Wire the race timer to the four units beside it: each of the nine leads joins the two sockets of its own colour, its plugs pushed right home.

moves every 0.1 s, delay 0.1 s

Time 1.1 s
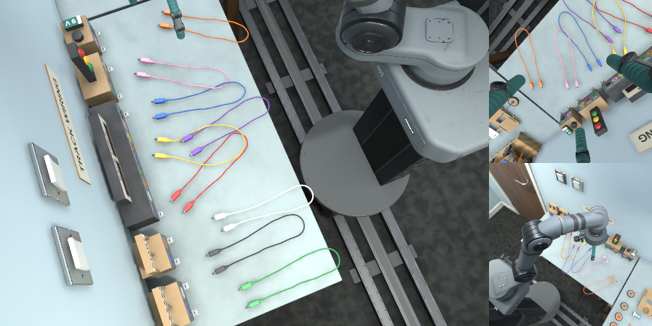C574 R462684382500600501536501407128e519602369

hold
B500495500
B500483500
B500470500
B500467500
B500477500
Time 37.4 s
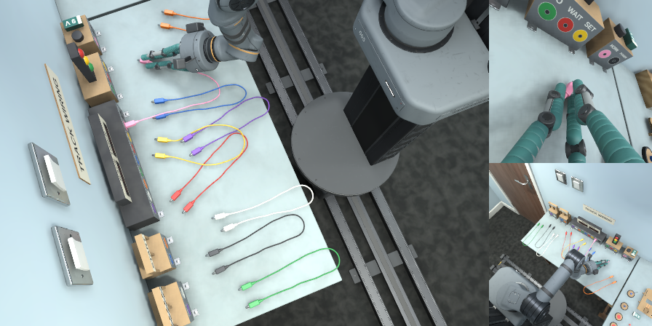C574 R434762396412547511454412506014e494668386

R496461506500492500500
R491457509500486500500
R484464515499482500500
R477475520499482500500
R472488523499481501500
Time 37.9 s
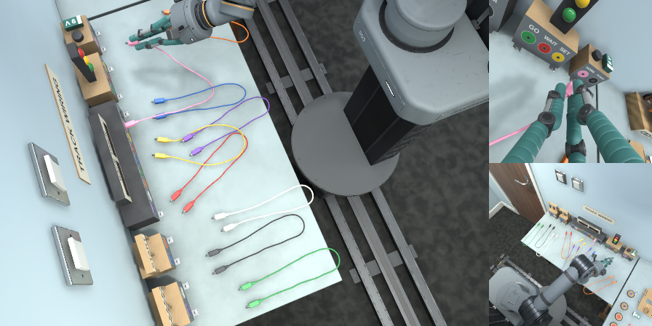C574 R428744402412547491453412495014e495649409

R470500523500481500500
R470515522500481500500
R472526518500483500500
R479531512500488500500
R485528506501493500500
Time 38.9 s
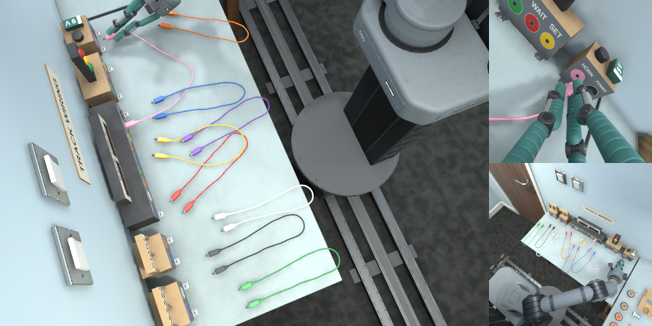C574 R412756412420547462457412480014e494668432

hold
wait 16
R494500498
R489500496
R488500496
R491501498
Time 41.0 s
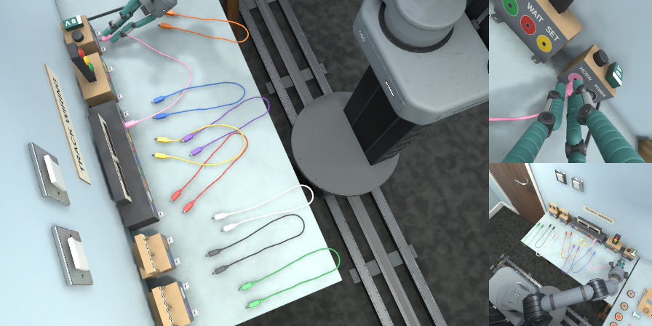C574 R408756411421547462457412480014e493669430

R493500497
R492500496
R488499493
R484498489
R483497487
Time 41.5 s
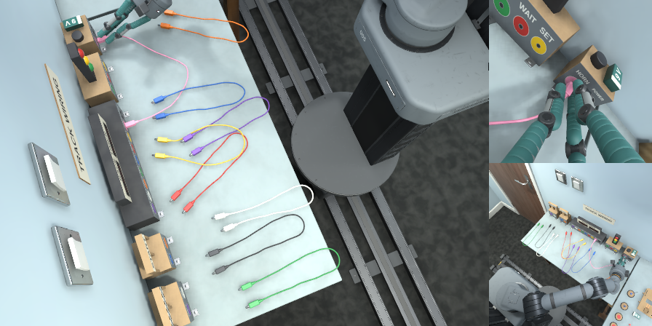C574 R405756410421549463456413480014e491669428

R484496487
R485496487
R486496488
R491498493
R497499497
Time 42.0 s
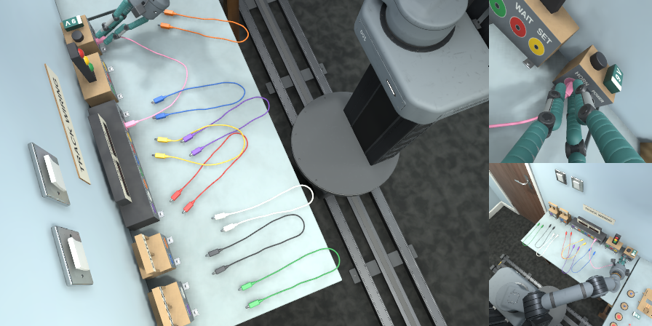C574 R405756410421550463455413480014e491669428

R498499498
hold
hold
hold
hold
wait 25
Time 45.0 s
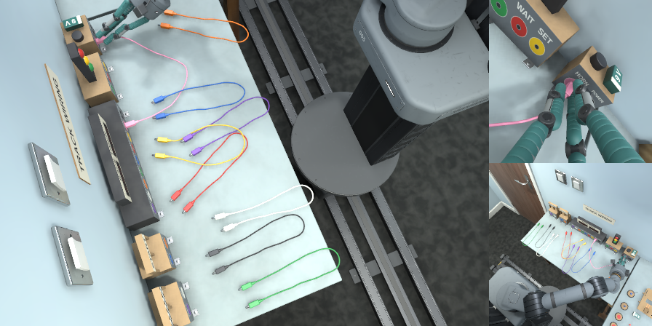C574 R405756410421548462457412480014e492669428

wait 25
R500500500500500500500
hold
hold
hold
hold
R500500500500500500510
R500500500500500500507
hold
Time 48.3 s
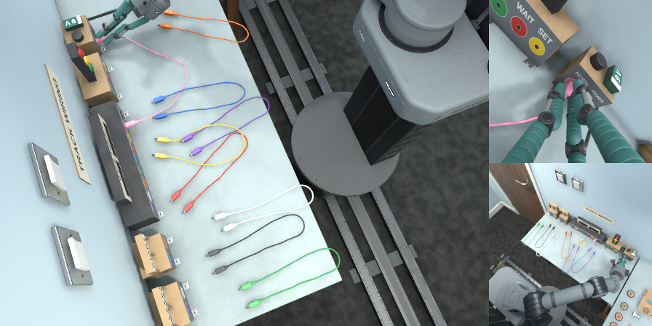C574 R405756410421548463457412480016e492669428

hold
R505495502500499501500
R515487505
R524479502499501501505
R530475490499504500500
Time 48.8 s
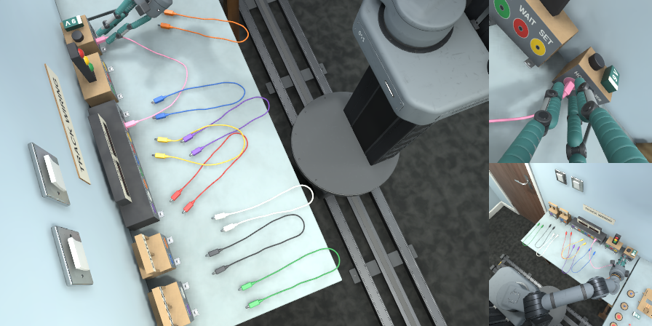C574 R409753411420547462458412480021e494663431

R531480475500505500500
R531490463500506500500
R530498457500508500500
R530500456500509500500
R531501455500509500500
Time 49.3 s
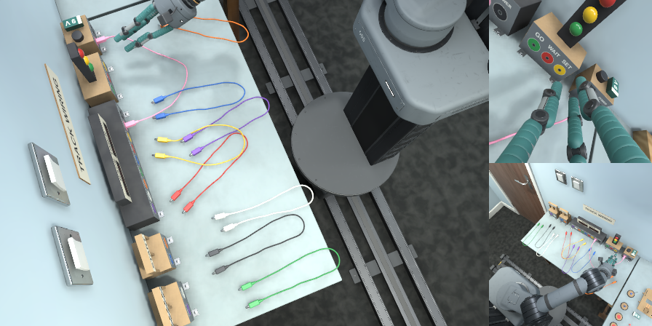C574 R425746395416547472455412486026e493652412

R531501455500509500500
R531501455500510500500
R530501456500511500500e521502419
R530500455500510500500e528503419
R531499456500510501500
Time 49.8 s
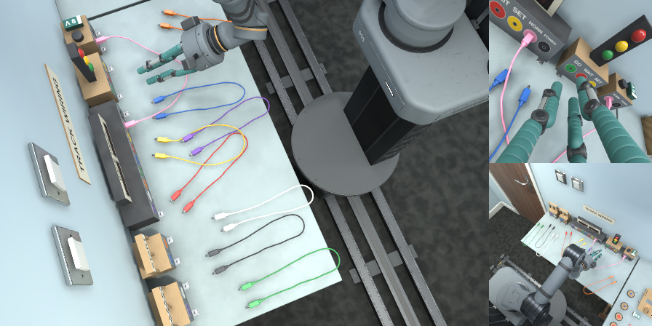C574 R442746372413548487453412494026e500652373

R532500455500510501500
R532502455500510500500
R532504455500510500500
R531509456500509500500
R528516460500508500500
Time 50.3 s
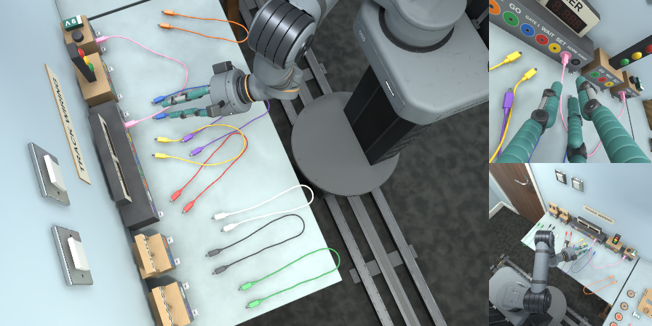C574 R458747349412547502453412502026e521654337

R523522467500506500500
R516520479
R507510491500501499500
hold
hold
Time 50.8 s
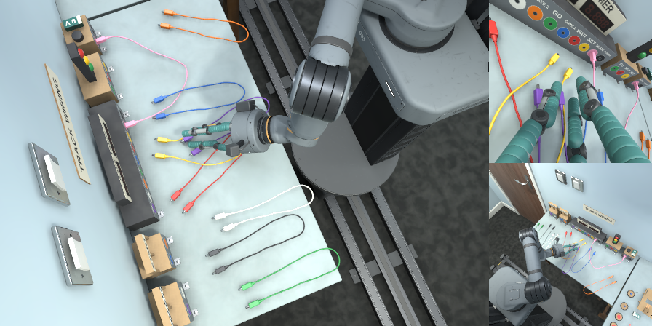C574 R466754337412547509453412505026e530660325

hold
hold
R491502501
R483504501
R476506502
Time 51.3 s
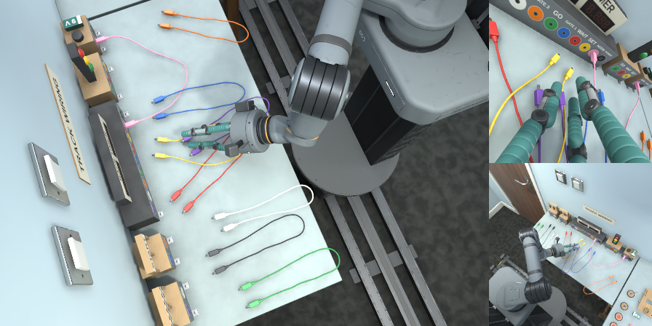C574 R464755337412547509453412505026e526661327

R473507502500499500500
R474508502
R477509502
R484511501500499500500
R491513500
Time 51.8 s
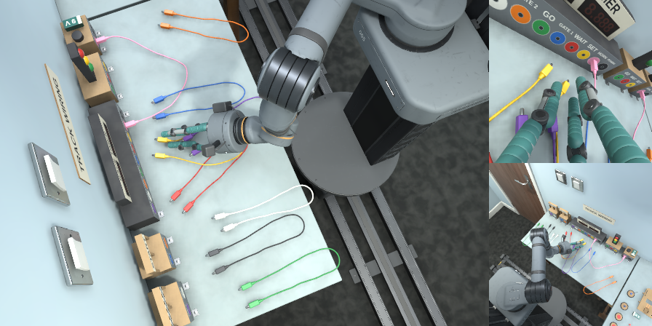C574 R451759338412547509453412504026e516666332

R496510499
R498507500500499500474
R499504500
R500503501
hold
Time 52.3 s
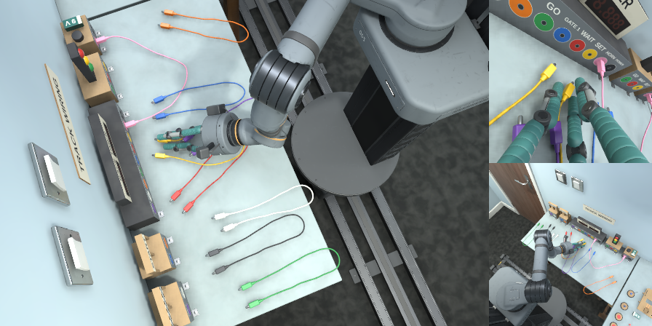C574 R449763338412547508453412504016e514669333

hold
R500501500
hold
hold
hold
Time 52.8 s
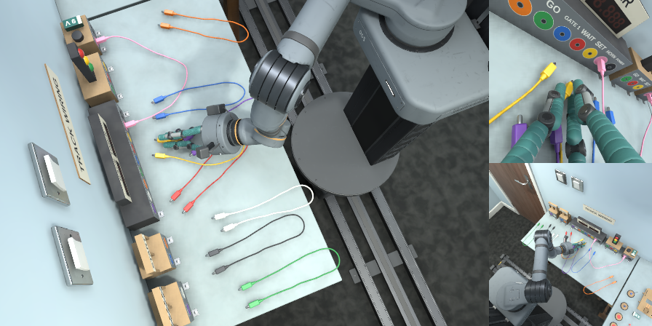C574 R449763338412547508453412504014e515669333

hold
hold
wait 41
R500488502
R499473504500499500500
R498459506500497500500
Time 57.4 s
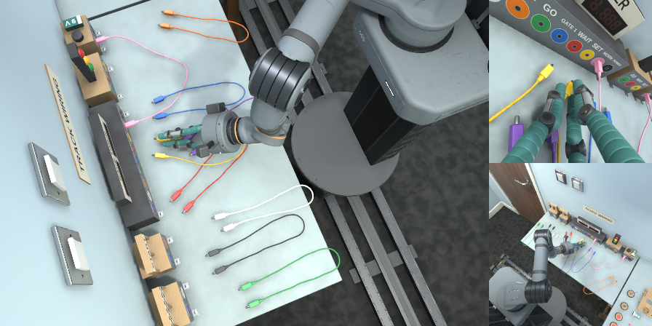C574 R449758339412547507453412503014e514664334

R497453509500496500500
R495451514500495500500
R491454520500493501500
R486461529500492501500
R482469537500492501500
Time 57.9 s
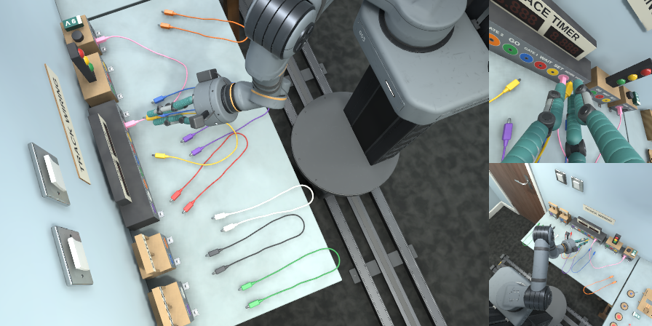C574 R445734348412547497453412498014e511640351

R478479542500492501500
R476488544500492500500
R476496546500491500500
R477501546500491500500
R477508546499491500500
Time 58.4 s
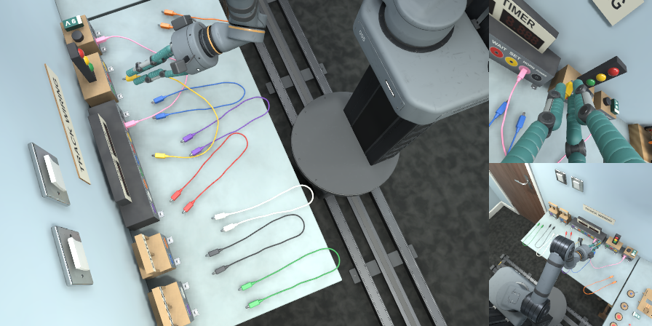C574 R433728371413547484454412491014e501634384

R477515544499491500500
R478526539500492500500
R480535532500493500500
R482542524500493500500
R485545517500494500500
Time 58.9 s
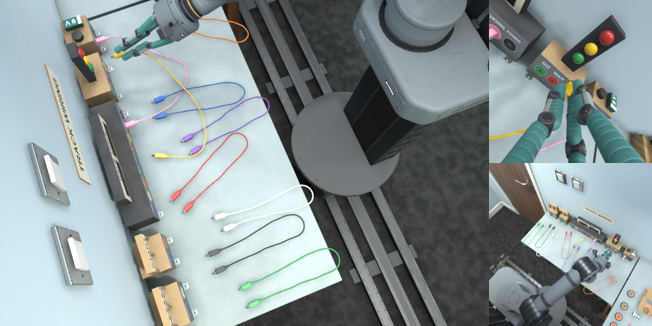C574 R422743390416546471456411485014e494650411

R489540510500496499500
R493532506
R496518502501500500500
R499506500501500500500
hold
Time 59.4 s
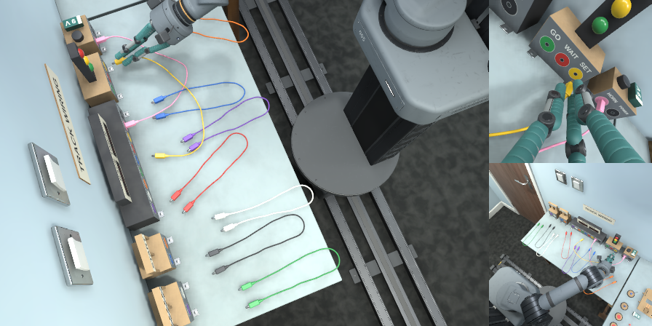C574 R419756393418547468456412483014e491663416

hold
hold
hold
hold
hold
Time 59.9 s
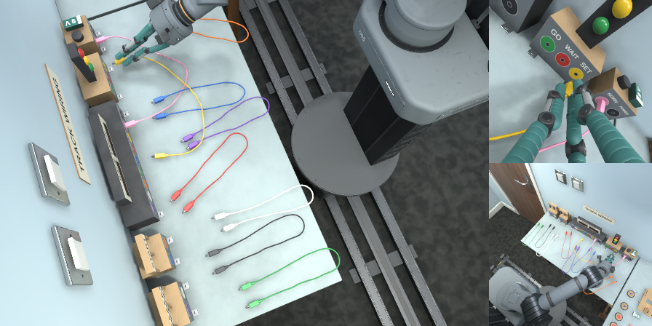C574 R419756393418547468456412483014e491663416

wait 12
R493501497
R488501495
R488501495
R491500496
R493500497
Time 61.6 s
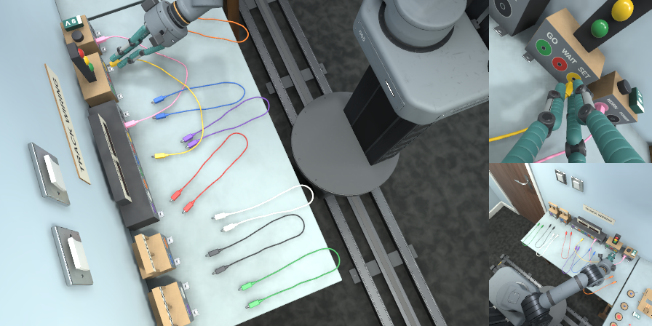C574 R415756392418547468456412483014e490664414

R492500496
R488499493
R485497490
R484497489
R484497489
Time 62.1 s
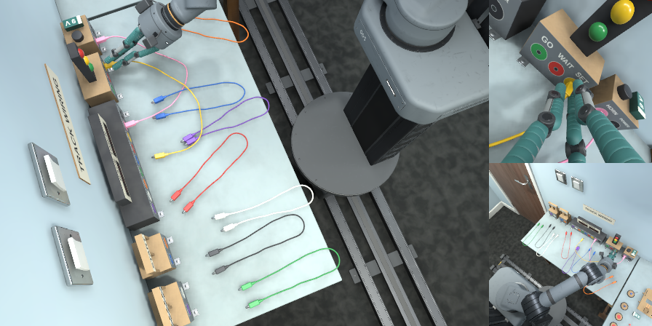C574 R412756391419549469454413483014e489663412

R484497489
R485497489
R491499493
R496500497
R498500498
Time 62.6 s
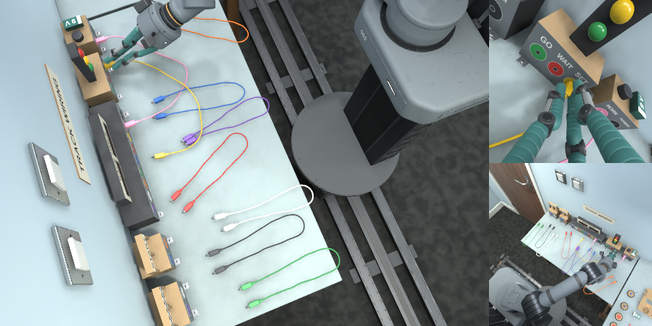C574 R412756391419549469454413483014e489663412

hold
hold
hold
hold
hold
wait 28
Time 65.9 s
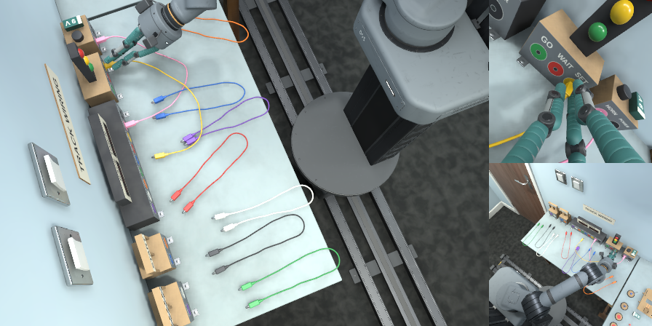C574 R412756391418548468455412483014e489664413

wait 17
R500500500500500500500
hold
hold
hold
R500501500500500500510
R500501500500500500507
hold
